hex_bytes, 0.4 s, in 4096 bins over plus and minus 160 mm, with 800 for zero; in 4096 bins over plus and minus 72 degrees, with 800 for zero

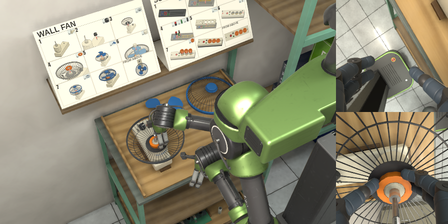R -54 1338 974, 0 100 0, 38 0 -92, 37, tips 0 -26 144, 12 21 145, -12 34 147. L 88 1356 805, -21 98 -7, 17 10 98, 51, tips 0 35 145, 12 -34 147, -12 -34 147. Base. Camera 2354, -1 77 64, 100 1 0

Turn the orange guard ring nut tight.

7F78037FA7FE7F68A3D688008147FD8007F47F98007F07FE80080080080080080096E800800800800800800800800800802803801
